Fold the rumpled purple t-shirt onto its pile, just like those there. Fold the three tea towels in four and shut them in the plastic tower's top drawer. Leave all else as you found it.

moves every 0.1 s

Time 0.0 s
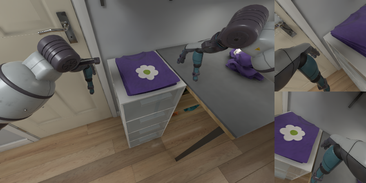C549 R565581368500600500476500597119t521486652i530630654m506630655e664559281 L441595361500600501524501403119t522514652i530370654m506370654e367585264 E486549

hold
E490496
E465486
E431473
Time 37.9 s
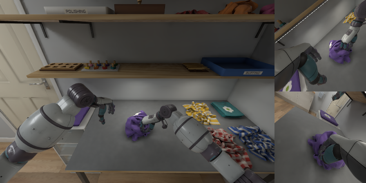C531 R521665389500600500407500537000t523566649i530586654m506587652e609625290 L455614377500600501469501405070t521487653i530397655m506397654e373611281 E500532

R501484499
R502477498
R503474498
R503474498
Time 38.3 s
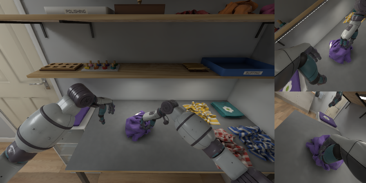C531 R522655389500600500407500537000t523566649i530586654m506587652e611622292 L455614377500600501469501405070t521487653i530397655m506397654e373611281 E500532

R503475499
R503475498
R503475498
R502478499
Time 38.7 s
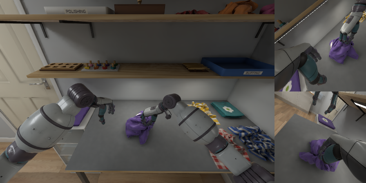C531 R524643388500600500407500537000t523566649i530586654m506587652e613619294 L455614377500600501469501405070t521487653i530397655m506397654e373612281 E500532

R501488499
hold
hold
hold
hold
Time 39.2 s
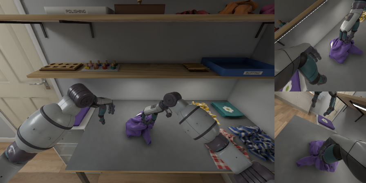C531 R524642388500600500407500537000t523566649i530586654m506587652e613618295 L455614377500600501469501405070t521487653i530397655m506397654e373612281 E500532

hold
R500501500
hold
R499501500
hold
R500501500
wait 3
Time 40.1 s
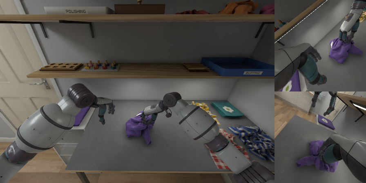C531 R523642388500600500407500537000t523566649i530586654m506587652e613618295 L455614377500600501469500405070t521487653i530397655m506397654e373612281 E500532

R499482495501500504500
R498465490503500507500
R498456488504500508500
R497458487503500508500
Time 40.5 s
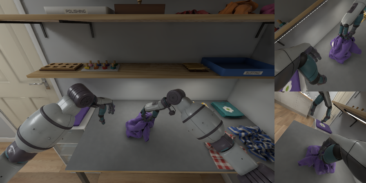C531 R522630385492600504407491537000t523567649i530586654m506587652e616617293 L455614377500600501469501405070t521487653i530397655m506397654e373612281 E500532

R498458489503500509500
R498458489503500509500
R497458489503500508500
R497457489503499508500
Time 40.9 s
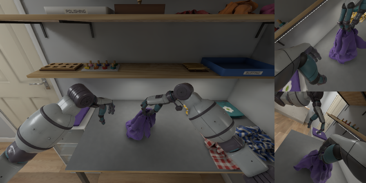C531 R521612380480598509409478536000t523567648i530586654m506587653e619616292 L455614377500600500469500405070t521487653i530397655m506397654e373612281 E500532

R497457489503499509500m500493498
R498459489502500509500
R498459489502500509500t503523487
R498457490503500508500
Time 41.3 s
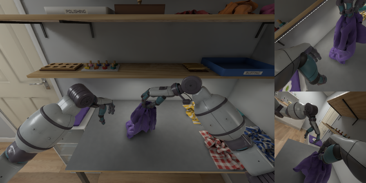C531 R519593376468594512413466535000t523567648i530587654m505587653e621614292 L455614377500600500469500405070t521487653i530397655m506397654e373612281 E500532

R497457491503500508500
R497456492503500509500i500478494
R497456494503500509500
R497456494504500508500
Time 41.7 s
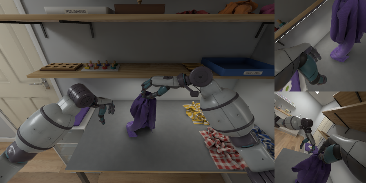C531 R518574373457589517418454533000t523567648i530587654m505587653e621612294 L455614377500600500469500405070t521487653i530397655m506397654e373612281 E500532

R497456494504500509500e493497509
R497456494503500509500e491497510
R497456494503499509500
R498455494503500508500
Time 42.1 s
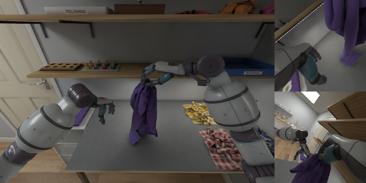C531 R516555370446581521424442530000t523567648i530587654m505587653e618610299 L455614377500600501469501405070t521487653i530397655m506397654e373612281 E500532

R498457495503500508500
R497455495504500509500
R497457495504500509500
R497457494503500509500
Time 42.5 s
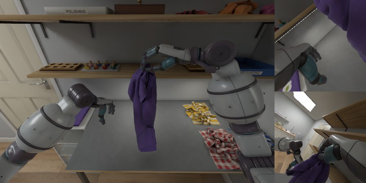C531 R515536368437573525432432527000t523568648i530587654m505587653e615605304 L455615377500600500469500405070t521487653i530397655m506397654e373612281 E500532

R497456494504500509500
R497456494504500509500
R497456494504500509500e487490516
R497456494503500509500e486489516
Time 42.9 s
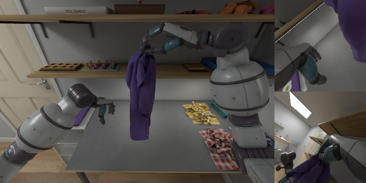C531 R513516366428563528441423523000t523568648i531587654m505587653e611600311 L455614377500600501469500405070t521487653i530397655m506397654e373612281 E500532

R496456495503500508500e486487516
R497458495504500508500
R498474497
hold
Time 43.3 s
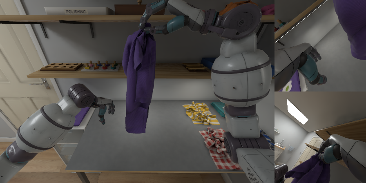C531 R512500364422555530449416520000t523568648i531587654m505587653e606595317 L455615377500600500469500405070t521487653i530397655m506397654e373612281 E500532

R501500500500500501500
hold
R500500500
hold
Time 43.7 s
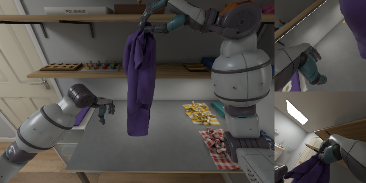C531 R512500364422554530450416520000t523568648i531587654m505587653e606595316 L455615377500600500469500405070t521487653i530397655m506397654e373612281 E500532

hold
hold
hold
hold
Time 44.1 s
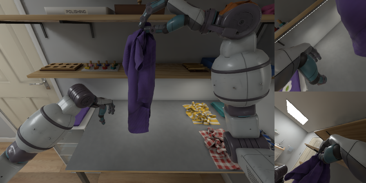C531 R512500364422554530449416520000t523568648i531587654m505587653e606596317 L455615377500600500469500405070t521487653i530397655m506397654e373612281 E500532

hold
hold
hold
hold
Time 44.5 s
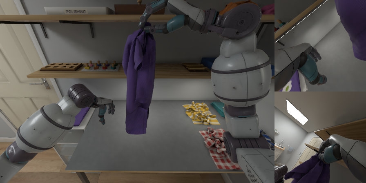C531 R512500364422554530449416520000t523568648i531587654m505587653e606596317 L455615377500600500469500405070t521487653i530397655m506397654e373612281 E500532

hold
hold
hold
hold
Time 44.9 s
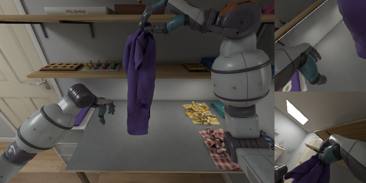C531 R512500364422554530449416520000t523568648i531587654m505587653e606596317 L455615377500600500469500405070t521487653i530397655m506397654e373612281 E500532

hold
hold
hold
hold
